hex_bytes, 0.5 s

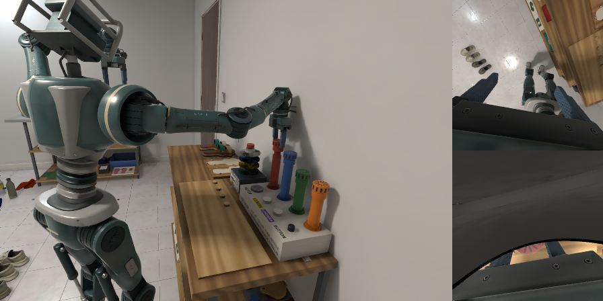R 246 287 975, 7 100 2, 29 0 -96, 52. L -524 80 1142, 0 100 0, 90 0 -44, 110. Base. Camera 583, 2 32 95, 100 -5 0

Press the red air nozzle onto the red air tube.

7E17FD953800800800A02800800800800800800000800800800
